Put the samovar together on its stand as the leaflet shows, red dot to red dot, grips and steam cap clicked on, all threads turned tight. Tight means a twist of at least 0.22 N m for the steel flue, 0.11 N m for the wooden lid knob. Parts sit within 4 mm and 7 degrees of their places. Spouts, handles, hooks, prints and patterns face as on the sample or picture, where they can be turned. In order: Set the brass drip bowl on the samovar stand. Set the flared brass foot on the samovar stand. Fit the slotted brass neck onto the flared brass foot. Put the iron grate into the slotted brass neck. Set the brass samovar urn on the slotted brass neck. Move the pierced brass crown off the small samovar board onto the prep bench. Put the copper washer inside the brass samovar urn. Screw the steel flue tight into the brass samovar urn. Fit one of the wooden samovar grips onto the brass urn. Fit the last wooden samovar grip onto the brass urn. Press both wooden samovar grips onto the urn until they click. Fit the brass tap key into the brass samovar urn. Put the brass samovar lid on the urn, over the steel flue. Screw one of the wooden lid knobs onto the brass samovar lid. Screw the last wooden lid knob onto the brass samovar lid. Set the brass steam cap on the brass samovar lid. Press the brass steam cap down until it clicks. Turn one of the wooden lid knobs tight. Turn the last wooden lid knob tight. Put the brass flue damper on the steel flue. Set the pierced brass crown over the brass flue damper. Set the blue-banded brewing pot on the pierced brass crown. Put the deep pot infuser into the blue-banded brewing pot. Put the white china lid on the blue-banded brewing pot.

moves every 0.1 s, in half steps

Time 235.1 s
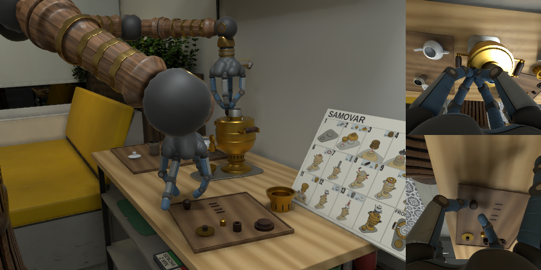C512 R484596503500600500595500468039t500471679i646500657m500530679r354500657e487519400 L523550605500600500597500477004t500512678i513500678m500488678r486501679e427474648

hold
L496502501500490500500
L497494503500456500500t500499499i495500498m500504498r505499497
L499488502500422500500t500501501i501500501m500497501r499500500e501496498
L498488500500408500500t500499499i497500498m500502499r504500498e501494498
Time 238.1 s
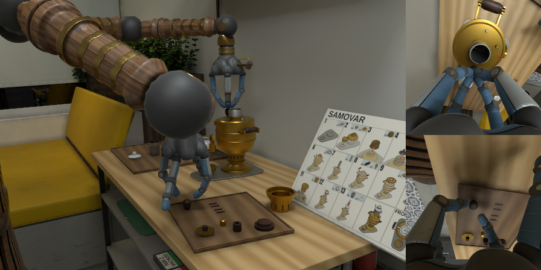C512 R485597503500600500595500468039t500471679i646500657m500530679r354500657e487520400 L523549606500600500504500400007t500513679i513500679m500487679r487500679e427475648

L498498500500406500500e505500495
L498500500500406500500
L496498501500416500500
L494506499500480500500
L494512499500554500500e501502498
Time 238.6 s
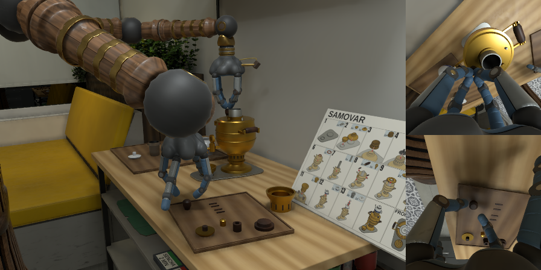C512 R484597503500600500595500468039t500471679i646500657m500530679r354500657e487519400 L522550605500600500552500415007t500513679i513500679m500487679r487500679e427477648

L496512499500588498500e503500497
L496506501500594498500e503502497
L496504499500596500500t500499500
L496504499500596500500e507502494
L498504500500594500500
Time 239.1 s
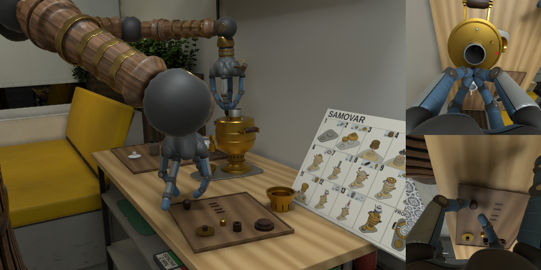C512 R484597503500600500595500468039t500471679i646500657m500530679r354500657e487519400 L523550605501600500465500406006t500513679i513499679m500487679r487500679e426475648

L496504501500594500500i499502500
L496504501500596500500e507504494
L496504501500596500500
L496504501500596500500r502499500e507500494
L496504501500594502500t500500499i498503499
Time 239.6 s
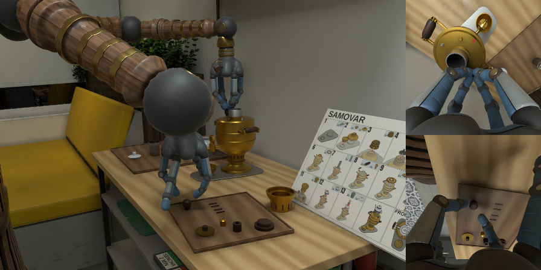C512 R484597503500600500595500468039t500471679i646500657m500530679r354500657e487519400 L523550605500600500405500470006t500513679i514499679m500487679r487500679e426475648

L496504501500594500500e507502494
L496504501500596500500
L496504501500596500500e507502494
L496504501500594500500
L494504501500594500500e503502497
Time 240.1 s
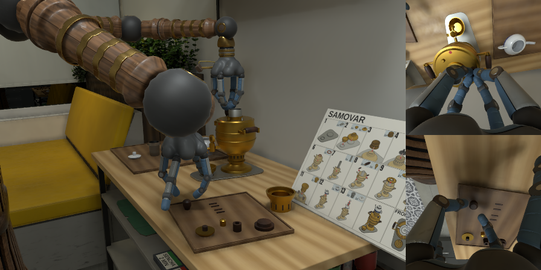C512 R484597503500600500595500468039t500471679i646500657m500530679r354500657e487519400 L523550605500600500418500557007t500513679i514500679m500487679r487500679e427475648

L494504501500596500500i497502499r501500499
L496504501500596500500e505504495
L496504501500594500500i497502498
L496504501502594500500i497502498e507498494
L496504501502594500500
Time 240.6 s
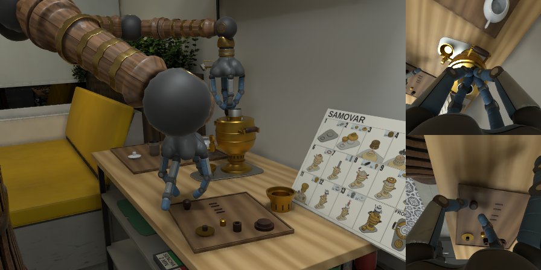C512 R484597503500600500595500468039t500471679i646500657m500530679r354500657e487519400 L522550605500600500495500600007t500513679i513500679m500487679r487500679e427474648

L496504501500596500500r502499499e507506494
L496504501500596500500
L496504501500594500500e501500498
L497504503500594500500r503499498
L496504501500596500500t500499500e501506498
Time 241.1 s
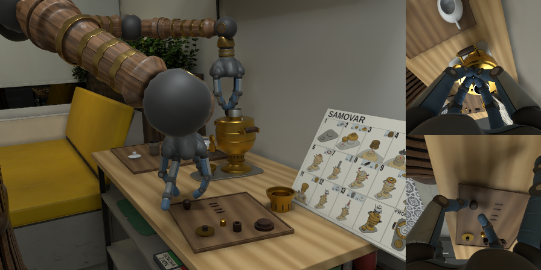C512 R484597503500600500595500468039t500471679i646500657m500530679r354500657e487519400 L522550605500600500576500565007t500513679i513501679m500487679r486501679e427474648

L496504501500596500500i496501498m501501499
L497504503500594500500e501502498
L496504501500594500500i496501499r504498499
L496504501500594500500e501500498
L496504501500566500500
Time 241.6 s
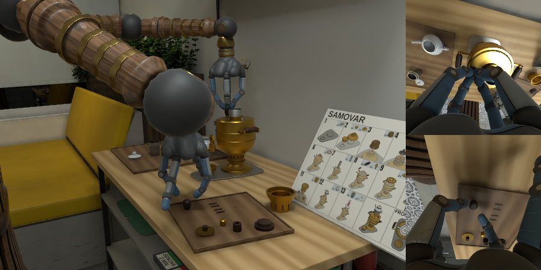C512 R484597503500600500595500468039t500471679i646500657m500530679r354500657e487519400 L522550605500600500599500483006t500513679i513501679m500487678r487500679e427473648

L496504501500528500500i497500498r504498498
hold
hold
L496496501500458500500t500502500i498500498m500498500r502498498
L496488501500418500500t500499500i497500498m499500500r503498498e501500498
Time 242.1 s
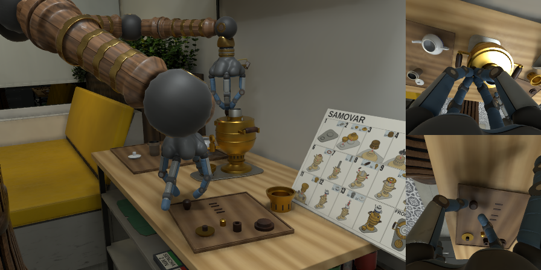C512 R484597503500600500595500468039t500471679i646500657m500530679r354500657e487519400 L522550605500600500600500499008t500514679i512501678m500486679r488499678e427473648

L499486502500406500500t500499500i499500499r501500499e501494498
L498490500500406500500t500499500i500499500r500501500e505498495
L498496499500406500500i500500501m500501500r499501501e505506495
L498498499500406500500e505504495
L496502501500406500500
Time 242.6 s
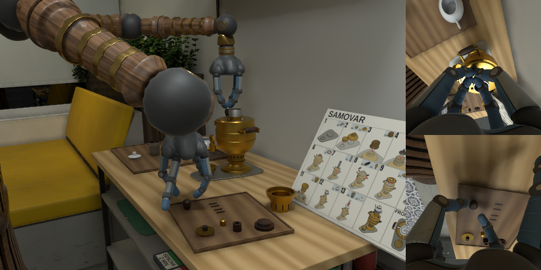C512 R484597503500600500595500468039t500471679i646500657m500530679r354500657e487519400 L522549605500600500562500578007t500513679i513500679m500486679r487500679e427472648

L497500503500406500500e501504498
L496498501500406500500
L498498500500406500500e507498494
L498498500500406500500
L496496501500406500500
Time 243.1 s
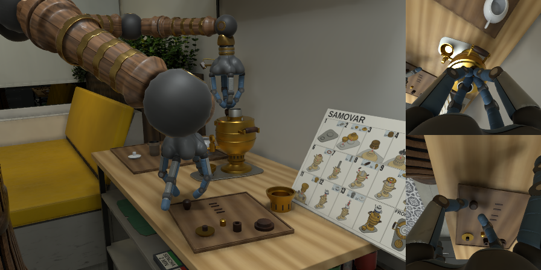C512 R484597503500600500595500468039t500471679i646500657m500530679r354500657e487519400 L523549605500600500476500597007t500513679i513500679m500486679r487500679e427473648

L496498501500406500500e507504494
L496500501500406500500
Re503500503 L498500500500406500500e505500495
L496500501500406500500
L498496500500406500500e501500498
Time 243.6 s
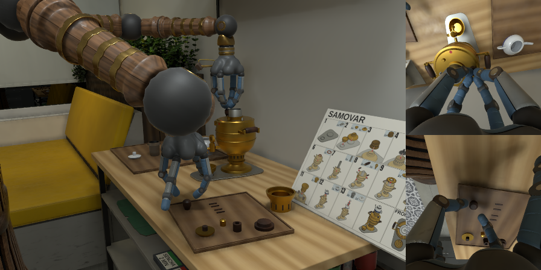C512 R484597503500600500595500468039t500471679i646500657m500530679r354500657e487519400 L522549605500600500409500540007t500513679i513500679m500486679r487500679e427473648

L498498500500406500500
L496498501500406500500
L496498499500406500500e501500498
L496498501500406500500
L498498500500408500500
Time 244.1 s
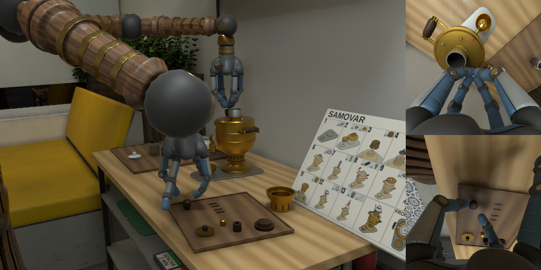C512 R484597503500600500595500468039t500471679i646500657m500530679r354500657e487519400 L522549605500600500412500453007t500513679i513500679m500486679r487500679e427473648

L498500500500406498500e503502497
L496498501500406498500
L496496501500406500500
L496500501500406500500e505506495
L498500500500406500500
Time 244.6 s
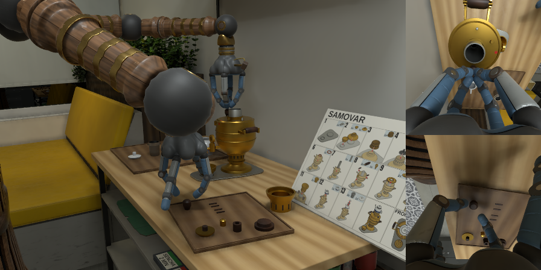C512 R484596503500600500595500468039t500471679i646500657m500530679r354500657e487519400 L522548606500600500483500401007t500513679i513500679m500486679r487500679e427473648

L496498501500406500500e501500498
L496500499500406500500
L498498500500406498500e503504497
L498498500500412498500
L496504501500472500500
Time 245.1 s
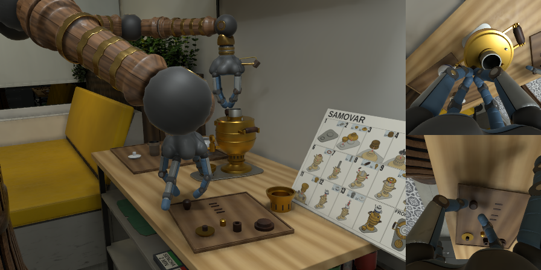C512 R484597503500600500595500468039t500471679i646500657m500530679r354500657e487518400 L523549605500600500561500421007t500513679i513500679m500486679r487500679e427473648

L496514501500548500500e507506494
L496512501500586500500e507504494
L496504501500594500500e501502498
L496504499500596500500
L496504499500596500500e507504494
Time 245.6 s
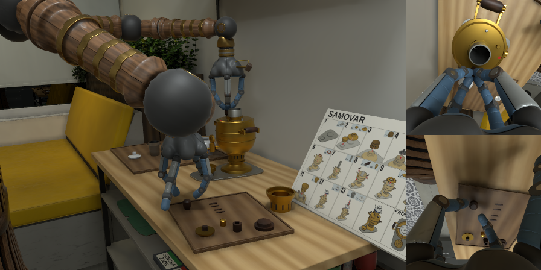C512 R484597503500600500595500468039t500471679i646500657m500530679r354500657e487519400 L522550605500600500484500401007t500513679i513499679m500486679r487500679e427474648

L496504499500596500500
L496504501500596500500e507508494
L496504501498594500500i499502499r501500499
L496504499498594500500e507504494
L496504501500594500500
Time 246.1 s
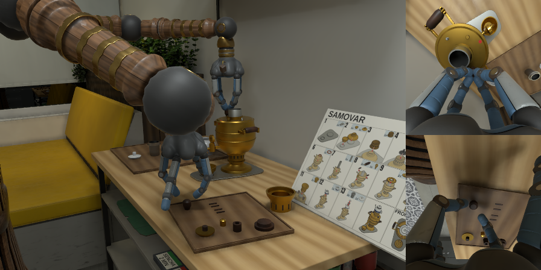C512 R484597503500600500595500468039t500471679i646500657m500530679r354500657e487518400 L522551605500600500412500452007t500513679i514499679m500486679r487500679e426474648

L496502501500596500500i498503499r502500500e507502494
L496502501500596500500
L498502500500594500500t500499500e507500494
L496504501500594500500
L496504501502596500500m500501500e507502494
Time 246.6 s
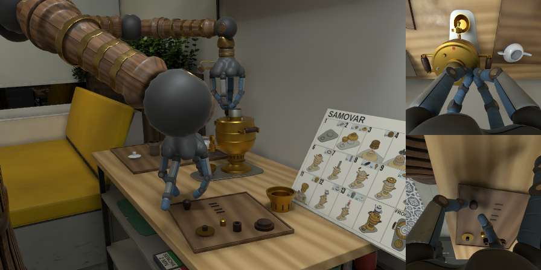C512 R484597503500600500595500468039t500471679i646500657m500530679r354500657e487519400 L522551605500600500408500540007t500513679i514500679m500486679r487500679e427474648

L496504501500596500500i497502499
L496504501500594500500r501499499e507506494
L496504501500594500500
L496504501500596500500m500502499e507504494
L496504501500594500500r502499499
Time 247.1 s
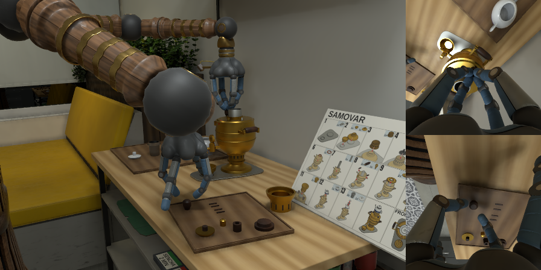C512 R484597503500600500595500468039t500471679i646500657m500530679r354500657e487519400 L522551605500600500476500597007t500513679i513500679m500487679r487500679e427473648

L496504501500594500500e507504494
L496504501500596500500t500500499i497501498
L496504501500596500500e501498498
L496504501500594498500
L496502501500594500500r503499499
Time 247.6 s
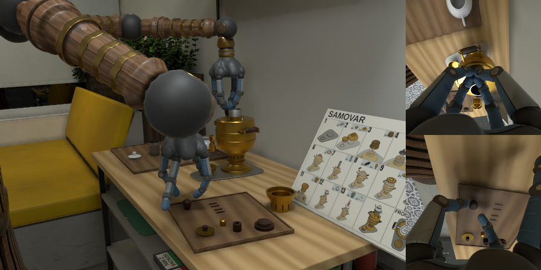C512 R484597503500600500595500468039t500471679i646500657m500530679r354500657e487519400 L522551605500600500562500579007t500513679i513501679m500487679r487500679e427473648

L497504503500594500500t500499500m501502499e507500494
L496504501500596500500i497500499
L496504501502596500500r503498499
L496504501500594498500e503508497
L496504501500594500500
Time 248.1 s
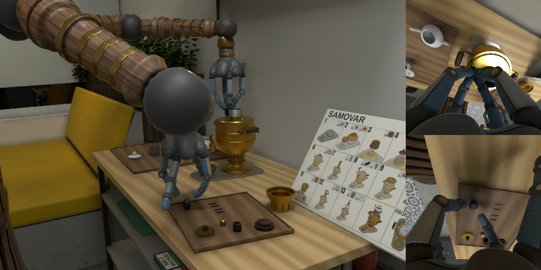C512 R484596503500600500595500468039t500471679i646500657m500530679r354500657e487518400 L523551605500600500600500500006t500513679i513500679m500487679r487500679e427473648

L497504503500570500500m500501499r503498498
L496504501500530500500
Lm500501500
Li497500499m500501500
Lt500501500i498500499m500499500r503498498
R498506500 L496498501500476500500i499500499m500498500r501498498e503494497
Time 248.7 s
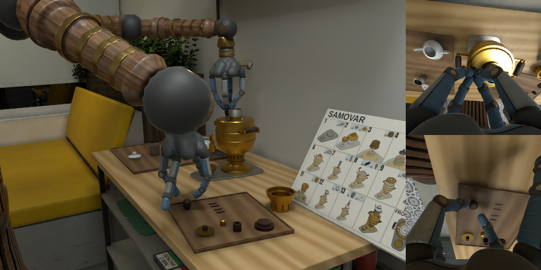C512 R484597503500600500595500468039t500471679i646500657m500530679r354500657e487518400 L522551605500600500597500477007t500513679i513500679m500487679r487500679e427473648

R498518500 L496492501500438500500t500501500i500499499m500498500
R498522500 L496486501500414500500t500499500i498499499m500501500r503499499e501496498
R498522500 L496488501500408498500i499500500r501500501e501496498
R496524501t500502500m500497500 L496496501500408500500i500500501r500501501e505502495
R496516501t500508500m500492500 L498500500498408500500
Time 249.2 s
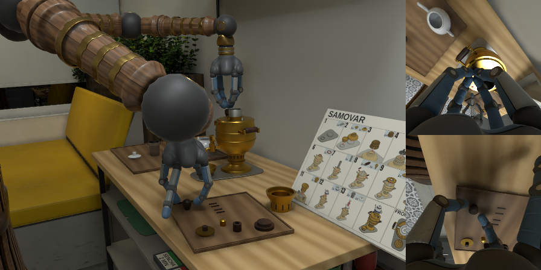C512 R484603504500600500595500468039t500471679i646500657m500529679r354500657e486521400 L522549606500600500586500551008t500514679i513500679m500486679r488499679e427472648

R498508500t500504500m500497500 L498500500500408500500e507502494
Rt500506497i497500503m500491496r503500503 L498498500500410500500
Rt500503500i501500500m500497500r500499500 L498496499500410500500e507502494
Rt500503501i501500500m500497501r499500500 L496498501500408500500
Rm500498502 L496498501500408500500e501500498
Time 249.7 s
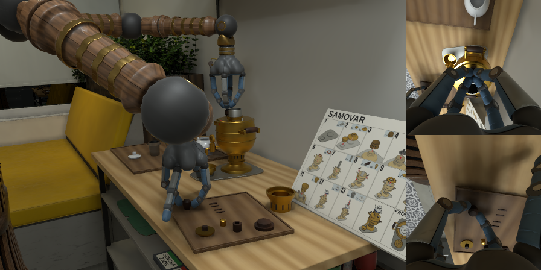C512 R485604504500600500595500468024t500479679i646500657m500522679r354500658e485522400 L522549605500600500515500599008t500514679i513500679m500486679r488500679e427472648

Rt500501499m500498499 L496498501500408500500
Rt500507495i497500502m500488493r503500503 L498498500500410500500
Rt500512493i494500505m500482489r506500505 L498500500500410500500e507502494
Ri492500507r510500508 L498498500500408500500
Ri493500505 L496498501500408500500e503500497
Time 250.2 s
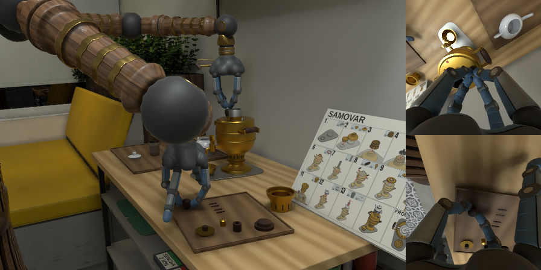C512 R485604504500600500595500468019t500480677i637500665m500519677r360500663e485522400 L523549605500600500433500574008t500514679i513500679m500486679r488500679e427472648

Rt500511494i494500504r508500506 L496500501500408500500
Rt500512494i495500503m500483491r508500506 L496498501500408500500
Ri493500505m500482490r508500505 L496498501500410500500e507502494
Rt500512493i492500505r506500504 L496498501500410500500
Rt500513493i495500503m500481489 L498498500500408498500e503502497
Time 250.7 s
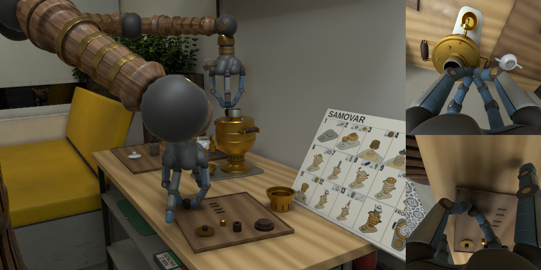C512 R485604504500600500595500468019t500481678i627500672m500519678r372500672e485521400 L522549605500600500400500496008t500514679i513500679m500486679r487500679e427472648

Ri500499500r504500502 L498500500500408500500
Ri499500500m500480488r503500501 L498496500500408500500e507498494
Rt500513492m500479488r502500501 L496498499500410500500
Rt500514492r504500502 L496498501500410498500e500502500
Ri497500502m500478487r505500502 L496502501500438498500
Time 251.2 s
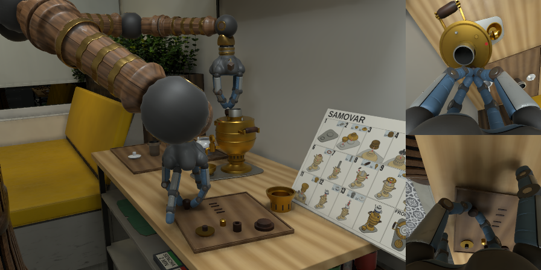C512 R485604504500600500595500468019t500481677i623500674m500519678r377500674e485522400 L522549605500600500440500420008t500514679i513500679m500486679r487500679e427471648

Ri496500502r504500502 L496508501500510500500
Rt500515491m500477486r504500501 L496514501500570500500e507510494
Ri499500500r504500502 L498510500500590500500e505510495
Ri498500500 L496504501500592500500e507508494
L496504501500592500500
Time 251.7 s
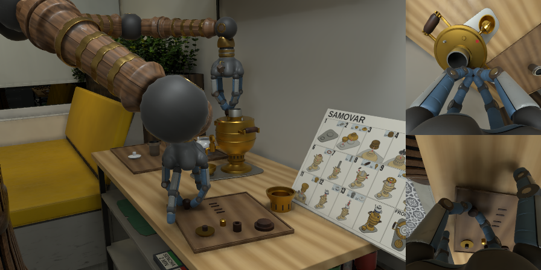C512 R484604503500600500595500468019t500481677i619500676m500519677r384500677e485522400 L523551605500600500408500460008t500514679i513499680m500486679r487500679e427473648

Ri496500501 L497504503500592500500i499501499e507506494
L496504501500594500500i499502499
L496504501500594500500e507504494
L496504501500592500500
L496504501500592500500r500500501e507504494
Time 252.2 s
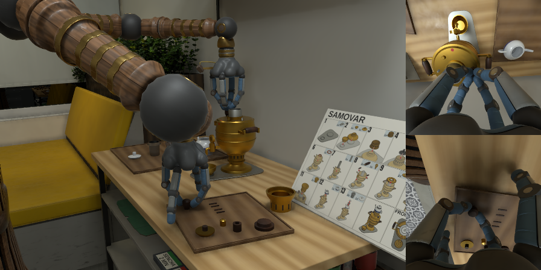C512 R484604503500600500595500468019t500481677i615500677m500519677r384500677e485521400 L523551605500600500411500546008t500514679i514500679m500486679r487500679e427473648

L496504501500592500500
L496504501500592500500i498501499r500499501e507504494
L496504501500592500500m500502499
L496504501500594500500e507504494
L496504501500594500500i498501499
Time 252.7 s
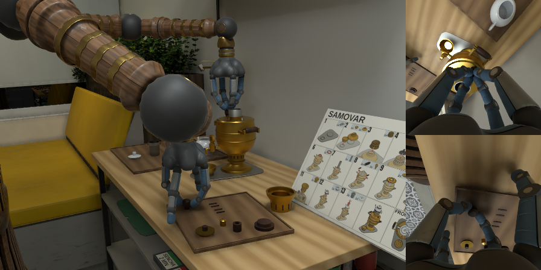C512 R484604504500600500595500468019t500481677i615500677m500519677r384500677e485521400 L523551605500600500480500598008t500514679i513500679m500486679r487501679e427473648

L496504501502592500500e507504494
L494504501502592500500r499498500
L494504501500592500500e503504497
L496504501500592500500
L496504501500592500500i498501499m501502499r501498499e507504494
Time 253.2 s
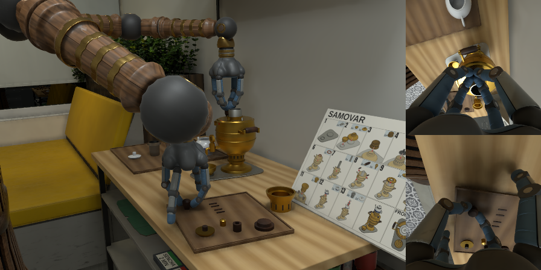C512 R484604503500600500595500468019t500481677i615500677m500519677r384500677e485522400 L522551605500600500563500578007t500514679i513500679m499487679r486501679e427473648

L496504501500592500500t500499499
L499502502500594500500r502498499e507498494
L499502502500594500500i497502499m501501500
L498502500500592500500t500499500m501501500r503498499
L496502501500586498500e500504500
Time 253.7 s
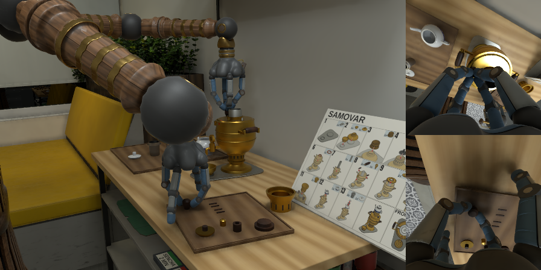C512 R484604504500600500595500468019t500481677i615500677m500519677r384500677e485522400 L522551605500600500600500509007t500513679i513499679m499487679r485499680e427473648

L496502501500554498500r504499498
Li497502498
Lm501502499
Lr505500498
L496500501t500501500i498502499m502500499r503500498
L496494501i499502498m502499498
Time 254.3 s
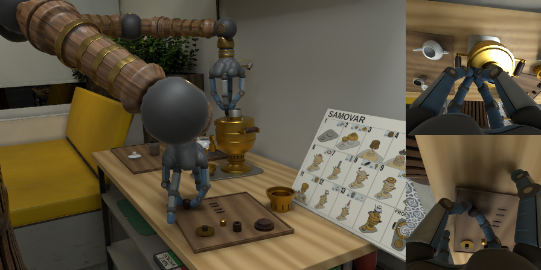C512 R484604504500600500595500468019t500481677i615500677m500519677r384500677e485522400 L522551605500600500597500477007t500513679i514500679m500487679r486500680e427472648

L496486501t500502499r503500497
L496480501500494500500i501500499m500499500r501500498
L496478501500484500500t500499500i499499501m499501501r500500501
L495480505500468500500t500496498i496499498m499504498r504500498
L495484512500454500500t500499501i500499501m499501501r499500502e500490500
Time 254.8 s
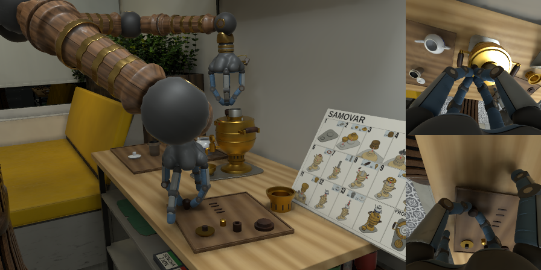C512 R484604503500600500595500468019t500481677i615500677m500519677r384500677e485522400 L522546606500600500600500495006t500513678i512500678m501487678r488500678e426471649

L492488516500444500500t500497498i495500497m499506497r505500497e497490503
L490490519500438500500t500498499i497500498m499504498r503500498e493498506
L488492519500434500500i497500498m500504498r503500498e493500506
L490492519500432500500r503500499e493500506
Re503498503 L490496519500432500500e495500503
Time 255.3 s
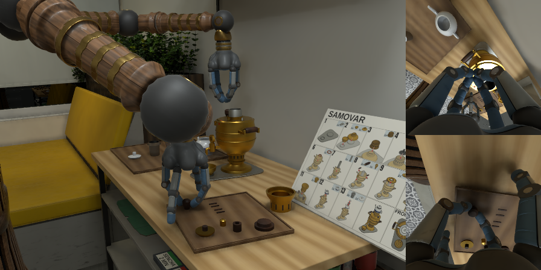C512 R484604504500600500595500468019t500481677i615500677m500519677r384500677e485521400 L520544611500600500587500549005t500513678i512500677m500488678r488500678e423469651

L490498517500434500500e499500502
L492496516500434500500t500498499e497502503
L492496516500432500500e497502503
L490498517500432500500e497498503
L492498516500434500500e495498503
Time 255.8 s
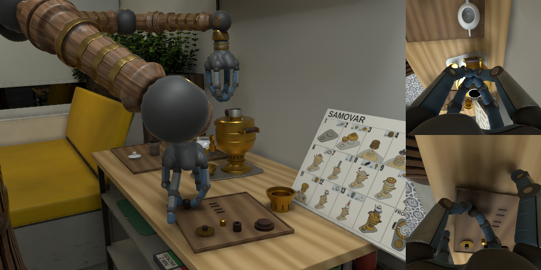C512 R484604504500600500595500468019t500481677i615500677m500519677r384500677e485522400 L518544616500600500534500594005t500513678i512500677m500488678r489500678e421468653

L491498514500434500500e497504503
R498496499 L491498514500432500500e497504503
R498482500e502498501 L491500514500432500500e499500502
R501464504e511492504 L492498516500434500500e498500500
R505446511500496500500e524480513 L491498514500434500500e498502500
